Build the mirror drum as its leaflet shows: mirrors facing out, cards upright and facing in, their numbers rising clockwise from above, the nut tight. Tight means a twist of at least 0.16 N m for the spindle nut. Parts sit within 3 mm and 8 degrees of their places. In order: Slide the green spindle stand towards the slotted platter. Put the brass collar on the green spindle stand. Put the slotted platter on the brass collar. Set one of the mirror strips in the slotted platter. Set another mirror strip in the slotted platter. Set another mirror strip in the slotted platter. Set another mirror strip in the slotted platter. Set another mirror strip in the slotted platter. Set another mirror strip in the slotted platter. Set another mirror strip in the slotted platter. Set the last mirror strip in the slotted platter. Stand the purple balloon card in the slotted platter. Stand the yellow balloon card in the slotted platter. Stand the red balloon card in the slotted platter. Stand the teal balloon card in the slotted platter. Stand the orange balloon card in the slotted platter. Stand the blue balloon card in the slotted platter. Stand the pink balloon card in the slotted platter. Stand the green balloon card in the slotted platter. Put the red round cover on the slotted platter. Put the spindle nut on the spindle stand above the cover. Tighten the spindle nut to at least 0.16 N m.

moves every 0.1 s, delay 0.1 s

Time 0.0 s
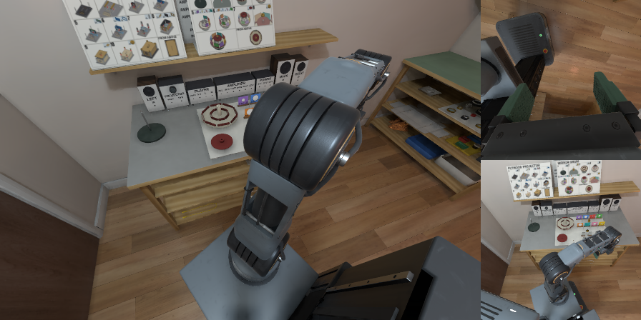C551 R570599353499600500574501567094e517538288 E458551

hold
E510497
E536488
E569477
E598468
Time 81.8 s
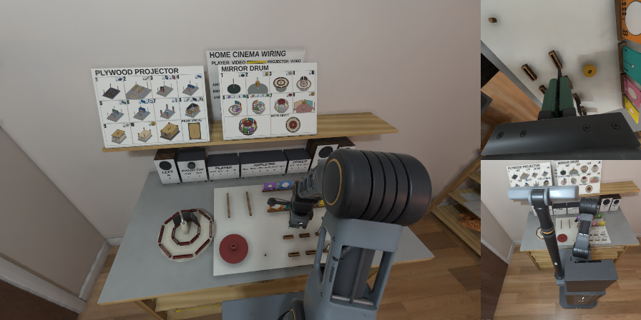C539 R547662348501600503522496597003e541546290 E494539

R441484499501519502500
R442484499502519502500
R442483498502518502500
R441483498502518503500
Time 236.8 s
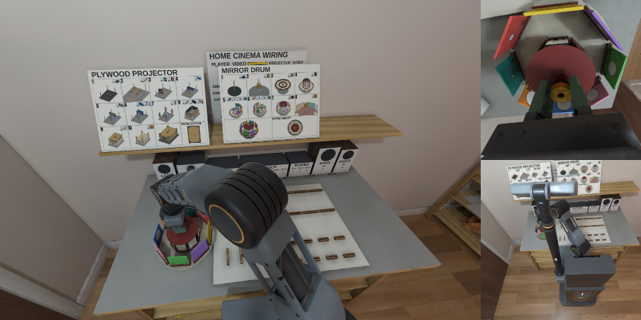C539 R448652340500600499493499400029e503557294 E494539

R500500500501533500500
R500500500500513500500
hold
hold
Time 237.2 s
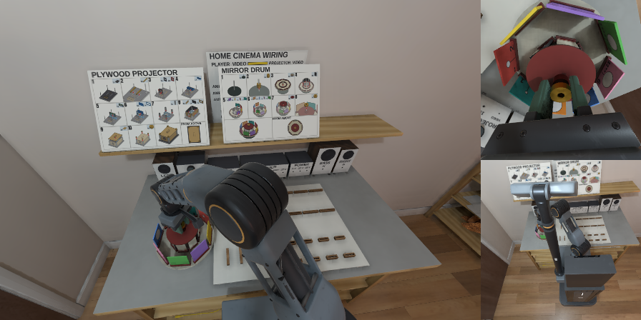C539 R448652340500600500464500407029e503557294 E494539

R500500500500499500515
R500500500500500500509
hold
hold
R500500500500495500500
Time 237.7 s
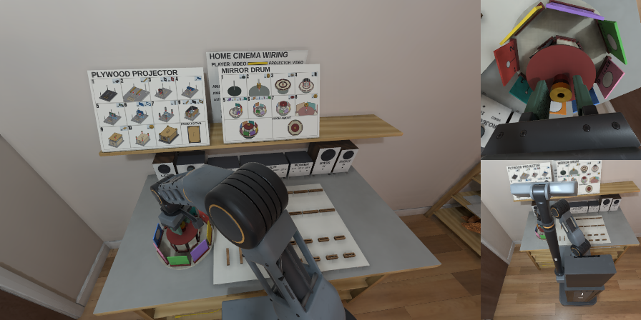C539 R448652340500600500464500407038e503557294 E494539

R500500500500475500500
R500500500500454500500
R500500500500444500500
R500500500500441500500
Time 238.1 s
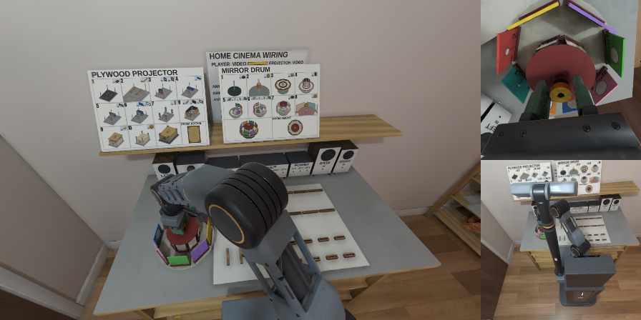C539 R448652340500600500498500400038e503557294 E494539

R501500500500441500500
R501500500500441499500
R500499500501441499500
R499500500500442500500
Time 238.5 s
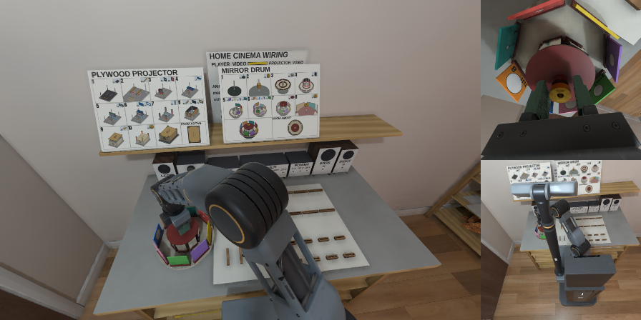C539 R448652340500600500582499443038e503557293 E494539

R500500500500442500500
R501500501500441500500
R500499500500441500500
R500500500500442499500
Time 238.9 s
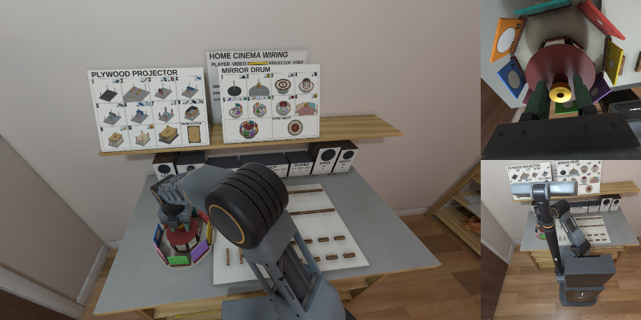C539 R448652340500600500597500526038e503557293 E494539

R500500500500441499500
R500500500500441500500
R500500500500441500500
R500500500500442499500
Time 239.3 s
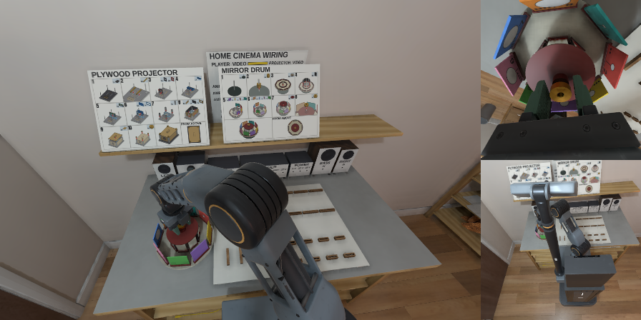C539 R448652340500600500551500586038e503557293 E494539

R500500500500442499500
R500500500500441500500
R501500500500442500500
R501500500500441500500
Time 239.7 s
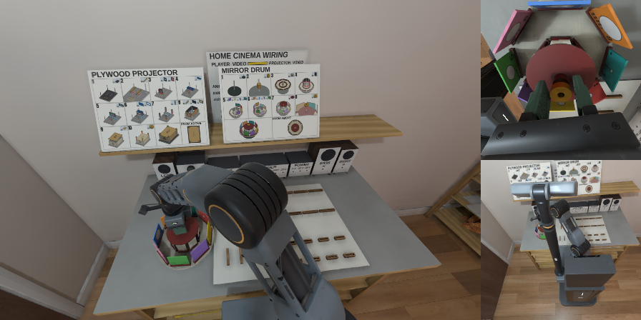C539 R448652340500600500467500595038e503557294 E494539

R500500500500442500500
R500500500500442500500
R500500500500441500500
R500500500500445500478
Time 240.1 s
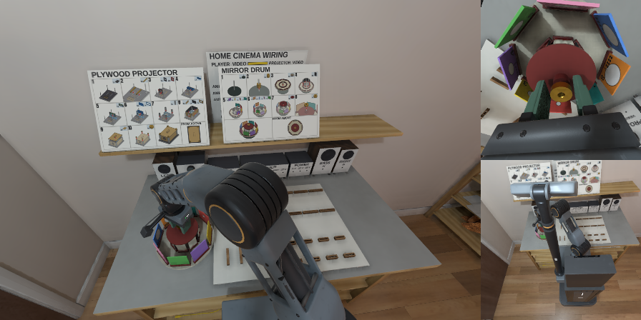C539 R448652340500600500407500536038e503557294 E494539

R500500500500465500500
hold
R500499500501498500500
hold
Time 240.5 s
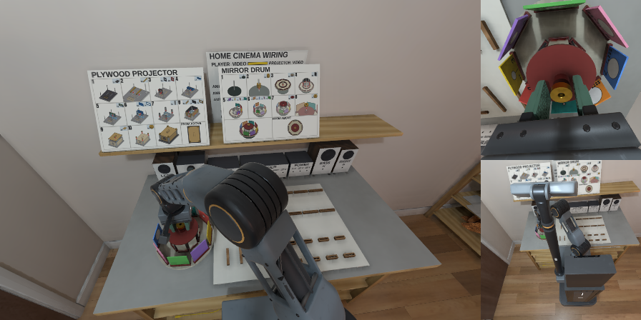C539 R448652340500600500401500484030e503557293 E494539

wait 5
R501499500
hold
hold
R501498500500523500500
R501499500500546500500
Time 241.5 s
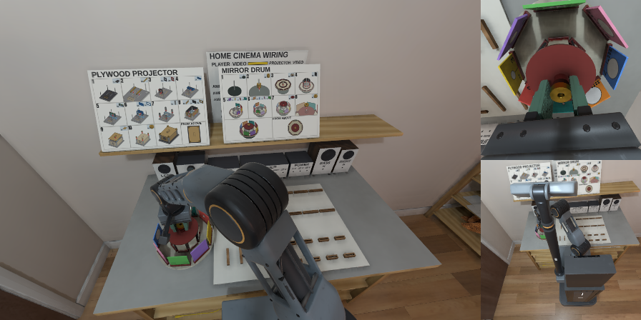C539 R448652340500600500401500484029e503557293 E494539

R501499500500555500500
R501499500500555500500
R501499500500555501500
R501499500500556501500
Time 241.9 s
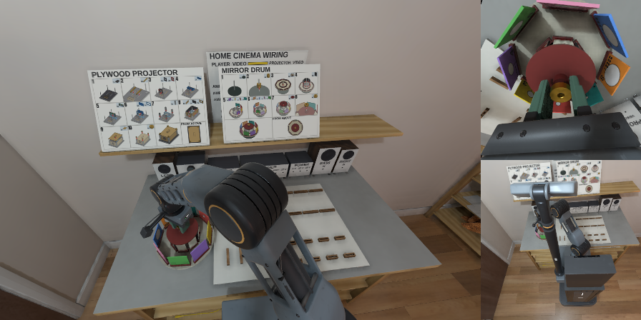C539 R448652340500600500422500562029e503557293 E494539

R501499500500556501500
R501499500500555501500
R501499500500556501500
R501499500500556500500
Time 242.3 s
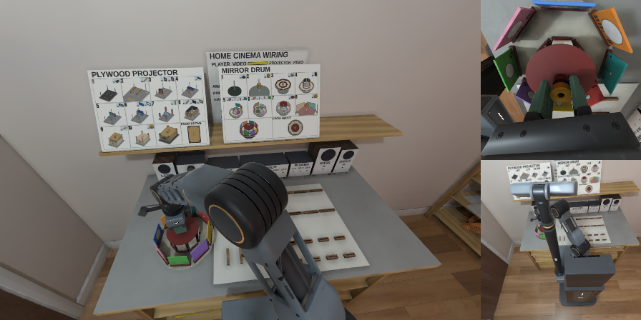C539 R448652340500600500482500598029e503557293 E494539

R501499500500556500500
R501499500500555500500
R501499500500555500500
R501499500500555501500
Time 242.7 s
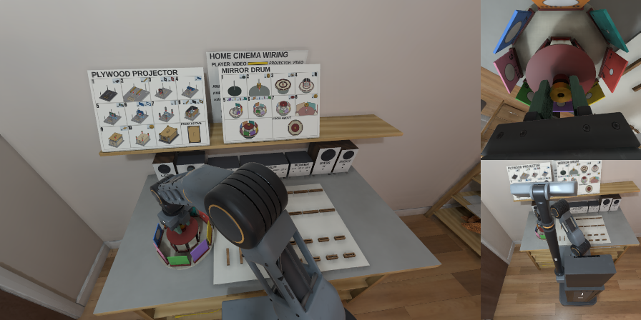C539 R448652340500600500568500573029e503557294 E494539

R501499500500556501500
R501499500500556500500
R501499500500555500500
R501499500500555501500
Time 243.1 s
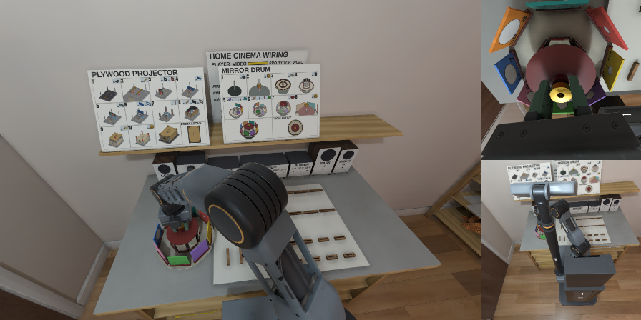C539 R448652340500600500600500509029e503557294 E494539

R501499500500555501500
R501499500500555501500
R501499500500555501500
R501499500501555501500
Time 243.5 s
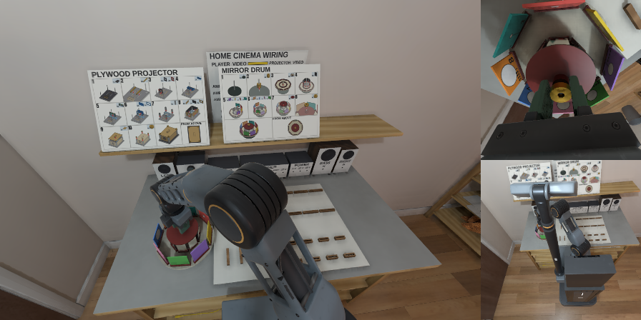C539 R448652340500600499568499427029e503557294 E494539

R501499500501555500500
R501499500500556500500
R501499500500556500500
R501499500501551500500
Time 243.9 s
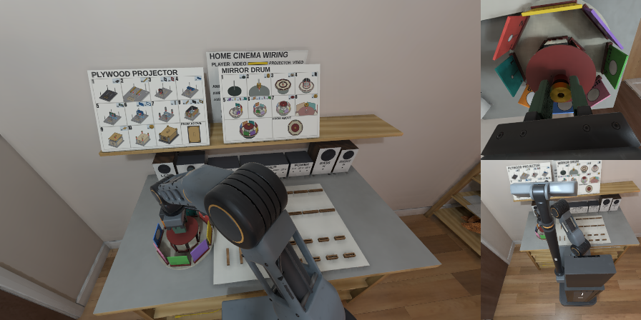C539 R448652340500600499503499400029e503557294 E494539

R501499500501533500500
hold
hold
R501499500500500500500
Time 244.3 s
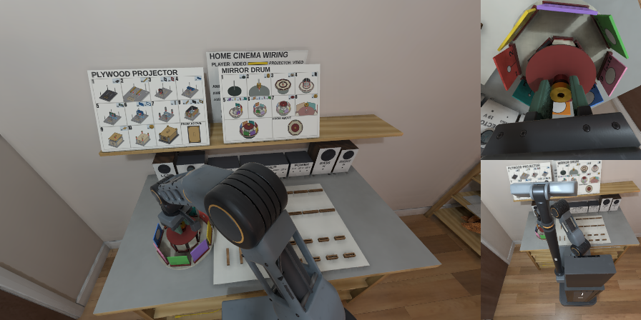C539 R448652340500600500455500411029e503557294 E494539

hold
hold
R501499500500499500515
R501499500500499500509
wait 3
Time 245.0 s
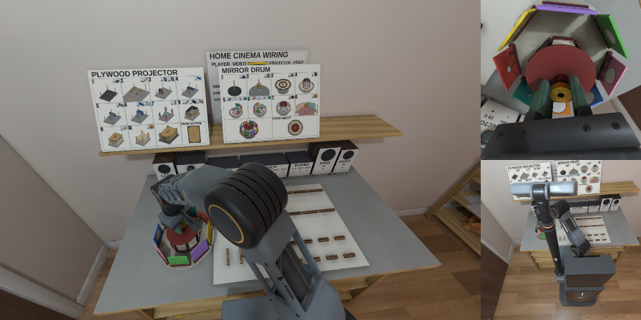C539 R448652340500600500455500411031e503557294 E494539

hold
R500500500500496500500
R500500500500477500500
R500500500500457500500
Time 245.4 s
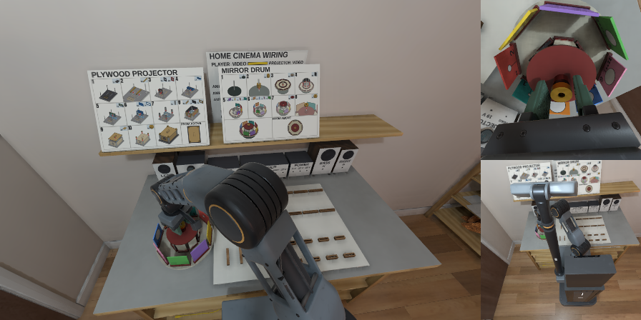C539 R448652340500600500460500408038e503557294 E494539

R500500500500447500500
R500500500500445500500
R500500500500444500500
R500500500500445500500
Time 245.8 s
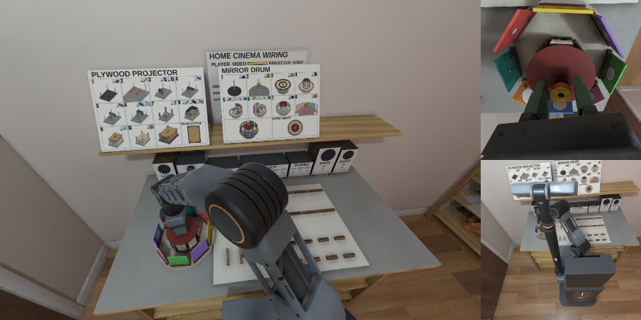C539 R448652340500600500545500411038e503557294 E494539

R501500500500444500500
R501500500500445500500
R500499500500445500500
R500499500500445499500
